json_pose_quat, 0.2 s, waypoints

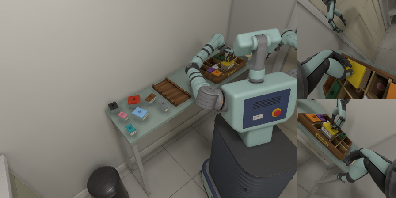R 463 -333 144, 0 0 -100, 92 38 0, 35, tips 12 16 104, 20 64 105, 6 63 105. L 551 -127 116, -1 1 -100, -2 100 1, 6, tips 13 -30 104, 20 -47 105, 5 -50 105. Base. Camera -584 588 978, 73 -6 -68, -20 -97 -13
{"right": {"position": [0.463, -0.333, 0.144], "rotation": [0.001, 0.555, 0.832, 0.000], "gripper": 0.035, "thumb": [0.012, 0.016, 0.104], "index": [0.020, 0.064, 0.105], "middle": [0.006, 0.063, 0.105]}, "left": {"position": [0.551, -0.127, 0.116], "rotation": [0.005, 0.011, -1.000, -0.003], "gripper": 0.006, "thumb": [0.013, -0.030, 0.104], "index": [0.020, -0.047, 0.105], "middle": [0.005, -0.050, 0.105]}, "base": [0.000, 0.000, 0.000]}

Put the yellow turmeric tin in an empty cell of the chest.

{"right": {"gripper": 0.036, "thumb": [0.012, 0.015, 0.104], "index": [0.020, 0.064, 0.106]}, "left": {"position": [0.550, -0.127, 0.108], "rotation": [0.004, 0.012, -1.000, -0.004], "gripper": 0.000, "thumb": [0.013, -0.041, 0.100], "index": [0.019, -0.043, 0.103], "middle": [0.005, -0.042, 0.101]}}
